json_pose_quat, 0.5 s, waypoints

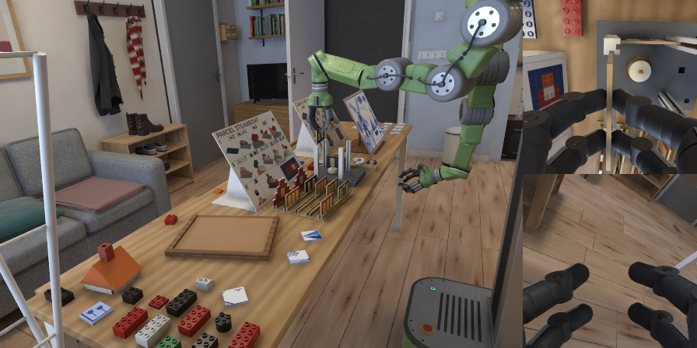R 322 -364 636, 88 -22 -42, 5 -84 55, 29, tips 18 -23 147, 18 22 147, -18 22 147, -18 -22 147. L 604 -1 961, 0 0 -100, -100 1 0, 0, tips 19 6 146, 18 -8 146, -18 -7 146, -18 7 146. Base. Camera 130 1302 1278, 47 -81 -34, -87 -48 -7
{"right": {"position": [0.322, -0.364, 0.636], "rotation": [0.232, 0.826, 0.168, 0.486], "gripper": 0.029, "thumb": [0.018, -0.023, 0.147], "index": [0.018, 0.022, 0.147], "middle": [-0.018, 0.022, 0.147], "ring": [-0.018, -0.022, 0.147]}, "left": {"position": [0.604, -0.001, 0.961], "rotation": [0.000, -0.705, 0.710, -0.001], "gripper": 0.000, "thumb": [0.019, 0.006, 0.146], "index": [0.018, -0.008, 0.146], "middle": [-0.018, -0.007, 0.146], "ring": [-0.018, 0.007, 0.146]}, "base": [0.000, 0.000, 0.000]}

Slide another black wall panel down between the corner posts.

{"right": {"gripper": 0.030, "index": [0.018, 0.023, 0.147], "middle": [-0.018, 0.023, 0.147], "ring": [-0.018, -0.023, 0.147]}, "left": {"position": [0.603, -0.002, 0.897], "rotation": [0.004, -0.705, 0.709, -0.001], "thumb": [0.019, -0.010, 0.138], "index": [0.018, 0.015, 0.133], "middle": [-0.018, 0.016, 0.134], "ring": [-0.018, -0.016, 0.134]}}
